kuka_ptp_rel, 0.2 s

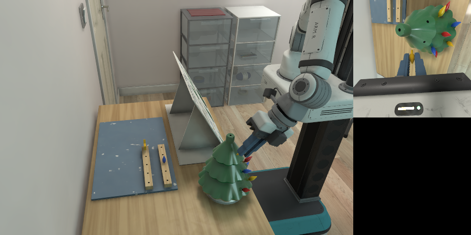R joints -59 37 103 -51 42 2, 455 429 1002, 52 -14 -84, -85 -17 -50, 11. Torso joints 586. Base. Camera 732 964 1494, -14 -82 -56, -99 17 0

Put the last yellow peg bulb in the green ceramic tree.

PTP_REL {A1 -2.17, A2 -1.01, A3 4.89, A4 -6.68, A5 -0.83, A6 8.53}
GRIP(0.0)
